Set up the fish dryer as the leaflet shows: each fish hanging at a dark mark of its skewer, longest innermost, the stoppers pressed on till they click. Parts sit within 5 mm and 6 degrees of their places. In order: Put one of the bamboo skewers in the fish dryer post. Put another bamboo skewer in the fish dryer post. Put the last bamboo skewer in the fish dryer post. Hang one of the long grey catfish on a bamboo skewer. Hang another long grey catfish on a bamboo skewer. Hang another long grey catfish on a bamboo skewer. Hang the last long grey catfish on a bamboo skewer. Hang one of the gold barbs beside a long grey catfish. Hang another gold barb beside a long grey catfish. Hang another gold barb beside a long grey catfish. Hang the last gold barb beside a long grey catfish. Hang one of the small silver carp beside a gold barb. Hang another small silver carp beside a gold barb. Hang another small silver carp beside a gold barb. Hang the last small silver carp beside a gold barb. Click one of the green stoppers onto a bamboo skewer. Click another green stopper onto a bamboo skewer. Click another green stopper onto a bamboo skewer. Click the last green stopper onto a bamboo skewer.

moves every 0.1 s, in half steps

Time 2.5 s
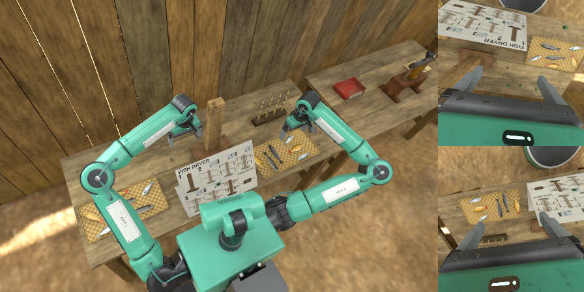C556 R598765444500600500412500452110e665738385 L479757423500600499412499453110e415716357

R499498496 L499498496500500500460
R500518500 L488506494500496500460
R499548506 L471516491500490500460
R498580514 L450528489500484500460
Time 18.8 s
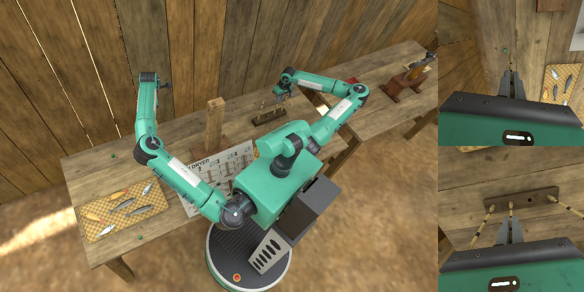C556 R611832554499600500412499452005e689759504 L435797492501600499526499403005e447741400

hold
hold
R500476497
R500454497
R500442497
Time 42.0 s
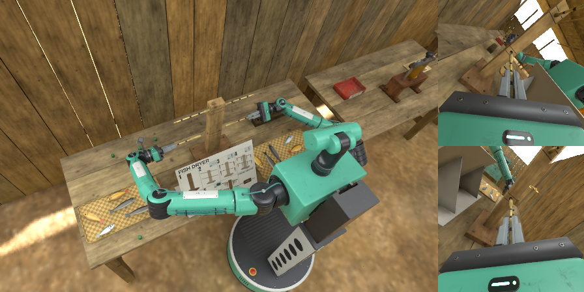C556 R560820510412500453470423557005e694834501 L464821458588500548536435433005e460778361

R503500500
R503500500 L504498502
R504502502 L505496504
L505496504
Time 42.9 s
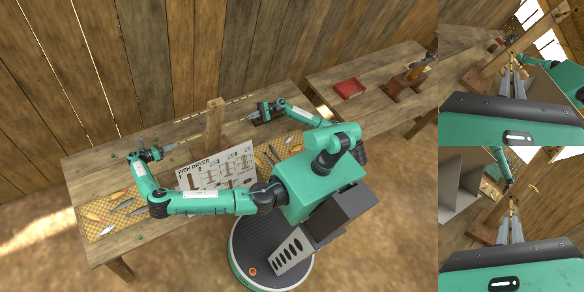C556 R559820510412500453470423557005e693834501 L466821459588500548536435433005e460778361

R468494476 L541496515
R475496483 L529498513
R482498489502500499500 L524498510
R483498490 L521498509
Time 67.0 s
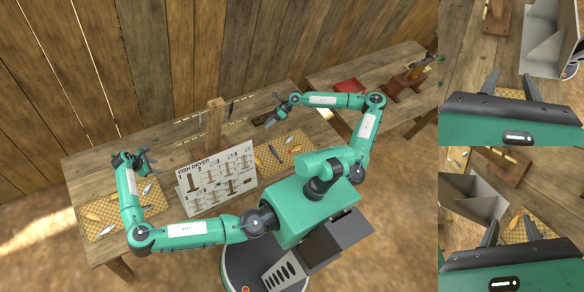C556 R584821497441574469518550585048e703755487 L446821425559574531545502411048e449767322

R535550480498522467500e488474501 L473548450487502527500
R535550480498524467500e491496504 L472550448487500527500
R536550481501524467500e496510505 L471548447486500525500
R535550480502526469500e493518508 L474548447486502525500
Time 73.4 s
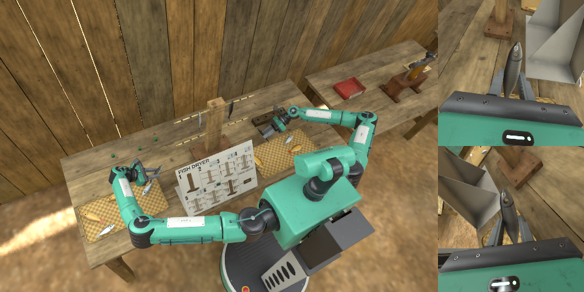C556 R584843497425553460485545588029e708787484 L444841429576552540546501411028e447776333

R473480520510486537500 L525482554513500473500
R474480519510488537500 L525482554512498476500
R474480519509488540500 L526482553512498476500
R474478519511490539500 L525482554514500475500
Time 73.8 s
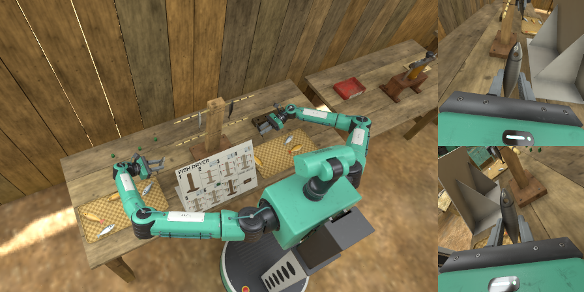C556 R578840501417534455466532588029e705796484 L448838441583534544547501412028e447781342

R474478522511492539500e471540504 L523482555513500473500
R474478522511492539500 L523482555513500473500
R477478522511494539500 L525482554513498473500e511528559
R478480521513496538500 L525482554513498473500
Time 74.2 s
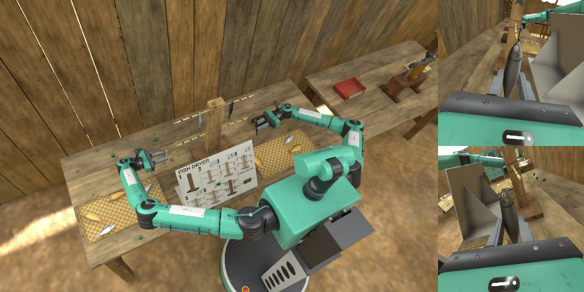C556 R573835506413514453455514588029e699804484 L453835453587513547547500412028e449787353

R478480521513498538500 L522480551512500476500
R482484516510498530500 L517486537510500483500
R489488508506500518500 L512490523506500488500
R497492502503500508500 L506494508
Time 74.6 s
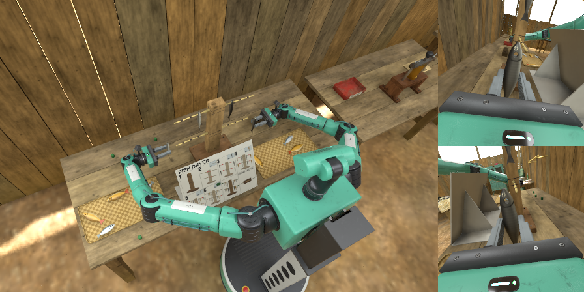C556 R569833509412501453453501588029e694812484 L455833460588501547547500412028e451792362

hold
L502496499
hold
R497498500 L506498498
R480496510 L525498484
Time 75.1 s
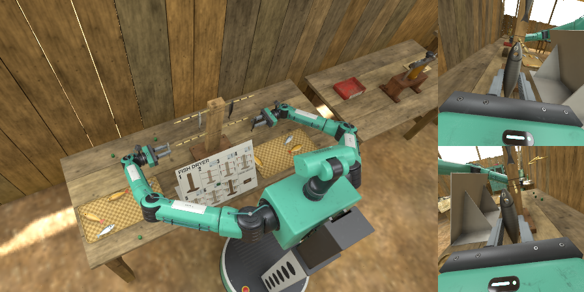C556 R569833509412501453453500588029e693812484 L456833460588500547547500412028e451792362

R463496517498502501500 L543498471
R463496510 L541498478
R469496495 L532498496
R473498487 L531498512
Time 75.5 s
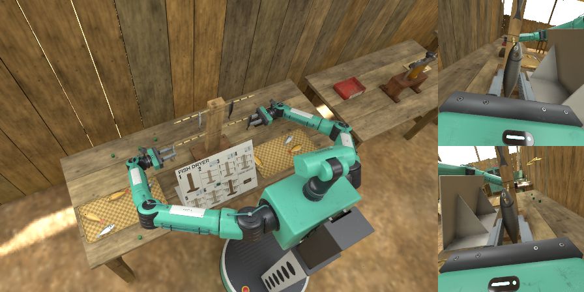C556 R563832511412500453453501588029e687814486 L463833457588500547547500412028e450791355

R473498483 L535498517
R465498479 L540496521
R456496473 L545496524e503498520
R448496469 L554496530
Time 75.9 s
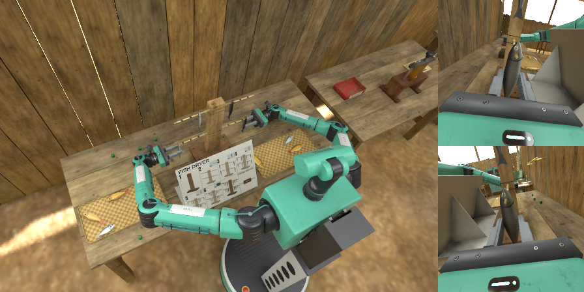C556 R554832507412500453453501588029e682815486 L471833461588500547547500412028e450791356

R442496468e459504508 L561496532
R440496465 L564496533
R440496465 L562496531
R441496466 L564496530
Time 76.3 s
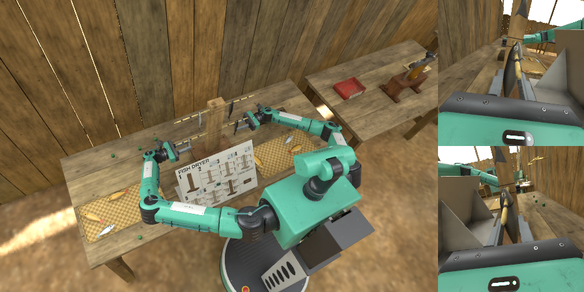C556 R543832501412500453453501588029e674816487 L482832468588500547547500412028e451791360

R441496466 L563494528
R453498473 L552496524e506502525
R467498479 L537496517
R486498491 L520496507
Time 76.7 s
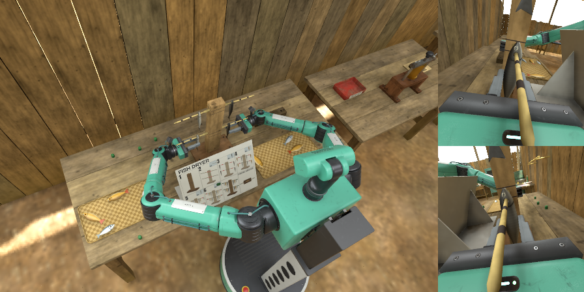C556 R531832494412500453453501588029e667818488 L494832474588500547547500412028e452792364

R496496495
L502498499
hold
R503498500501500502516 L502498499500500500516
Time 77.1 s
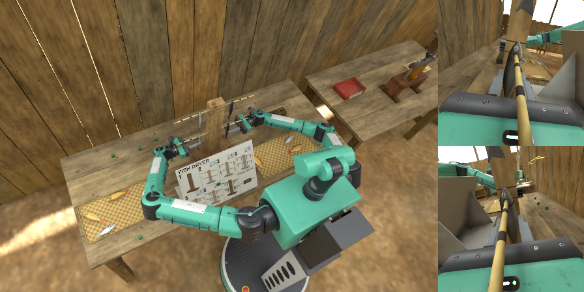C556 R530832494412500453453501588029e666818488 L494832474588500547547500412028e452792364

hold
hold
hold
R504498499 L498498497
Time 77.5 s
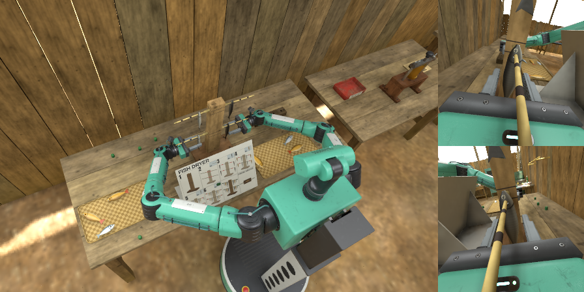C556 R531832494412499453453500588045e666819488 L494832474588500547547500412044e452792364

R521498509 L482498489
R544498520e527488503 L461498477
R565498532 L440498465
R577498538 L429498460
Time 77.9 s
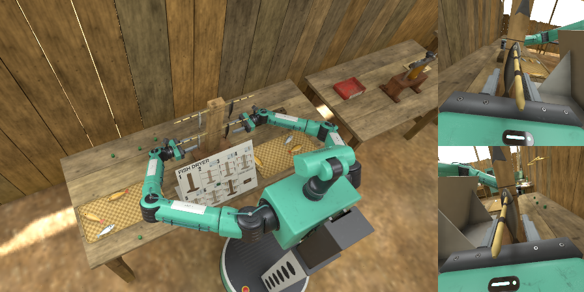C556 R536832497412500453453500588045e672817488 L489832471588500547547500412044e451791361

R582500541 L422498458e495496484
R578500539502500499500 L425498458497500500500e496492491
R553500525509498496500 L437500462487500502500
R525502507518496494500 L452504468475500503500
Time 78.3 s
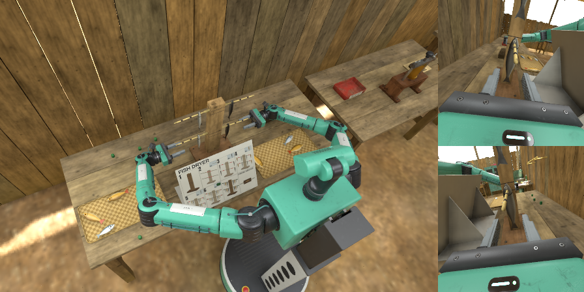C556 R553832506412502453453499588045e682814487 L471832462588502547547496412044e450789356

R511506495525494494500 L456508467466498505500
R511508492527494493511 L454510464461496504512
R517510490527494493500 L453510463461496504500
R519512486527494493500 L454510461461496504500
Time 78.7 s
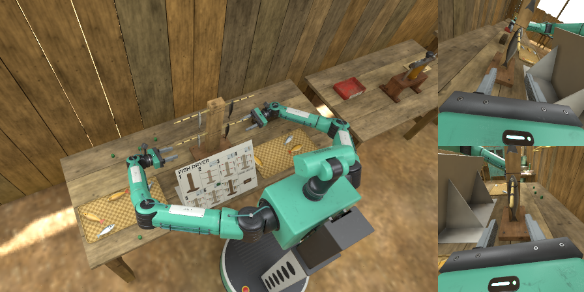C556 R555834505414515451449485585056e684810488 L462835455587517546549475417056e448784353

R520514483527492493500 L453512460460494507500e497470490
R522516479527490493500 L453512460460492507500e497472490
R523516478527490493500 L453512460462490506500e499474488
R527520476526490491500 L455514459462488506500
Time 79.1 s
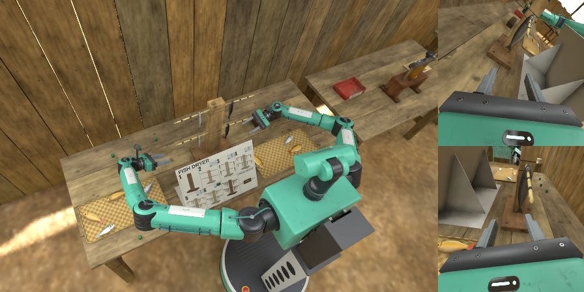C556 R559838501418529450443472577056e688805489 L451838447584533544555455430056e448779349

R528520474526490491500 L455512459463488507500
R530520473527488493500 L454512457463486507500
R532522472527488493500 L452512458463486507500
R532522469526488491500 L454514457463484507500
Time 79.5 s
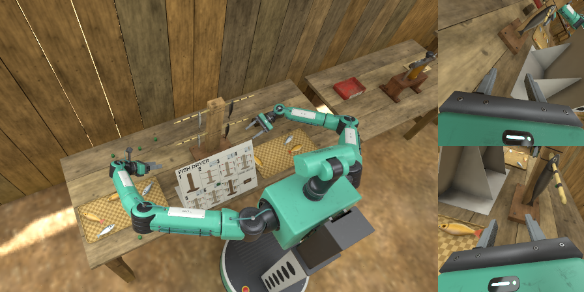C556 R565842496424543451436461566056e692801488 L441841438578548541563441450056e447775345

R534524468524486492500 L454514457463482507500
R534522468524484492500e516478501 L453514455464482509500
R535524467524484492500 L453512455466482508500
R533522471523486491500 L455510459469480508500
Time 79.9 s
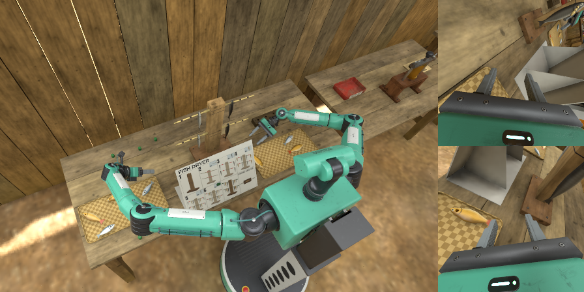C556 R572847489432555452427454551056e697797488 L431844429570562536571434475056e447772343

R525518477515490494500 L468506469478484507500
R515508487509494496500 L483504483486492505500
R508504494 L495500494
R503500498502498499500
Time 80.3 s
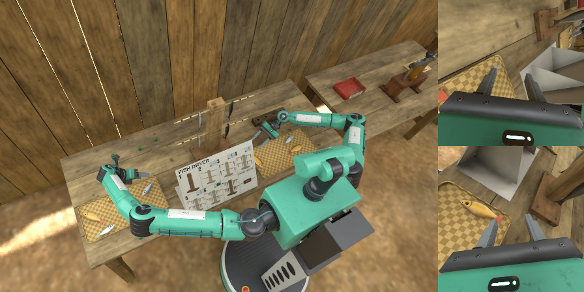C556 R575850486436562454423453544056e698795488 L426845425565568534575435488056e447771341

L503498498500500500500
hold
hold
hold
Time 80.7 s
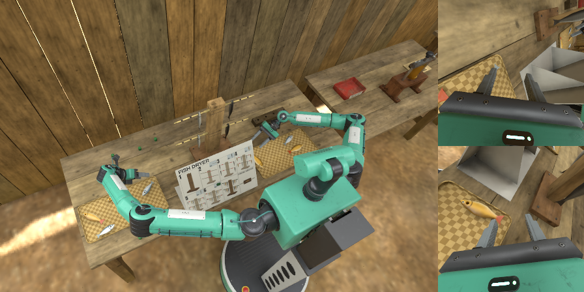C556 R575850486437562454423453543056e698795488 L426846424565568534575434488056e447771341

B500504500
B500516500
B499528500
R495496496500500500500 B499533500
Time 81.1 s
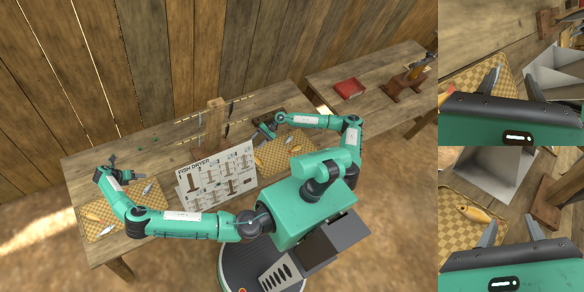C556 R571850484436561453423453543056e693795485 L422845422565568534575435489056e442770338

R494496495 B499525500
hold
hold
hold
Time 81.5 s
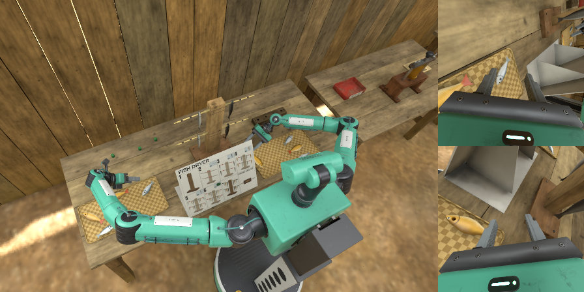C556 R565850480436561453423453543056e688796481 L416845419565568534575434488056e436770335

hold
hold
hold
hold
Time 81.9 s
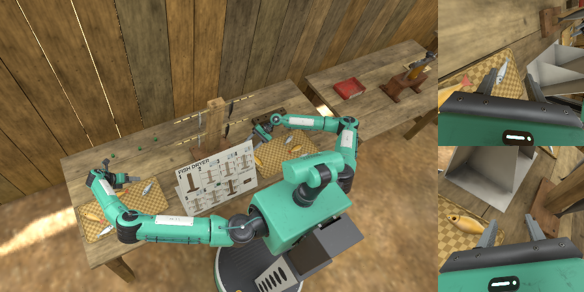C556 R564850480436562453423453543056e688796482 L415846418565568534575434488056e437771335

hold
R509502496509494496500 L487500485490492503500
R513504491519486491500 L468508469479484508500e499506491
R512506486523482491500 L455512459473478510500e499508488
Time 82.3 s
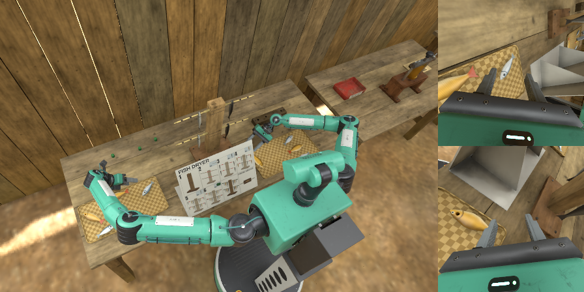C556 R566851479442567455419453534056e687794482 L411847414560573532577436500056e437771334

R514506485523480488500 L453512455471476511500e499506488
R518508487525478487500 L451510457471474511500e500502493
R519506489525478487500 L453510455472474513500e499494496
R518508487522478486500 L453510455472472513500e499496496
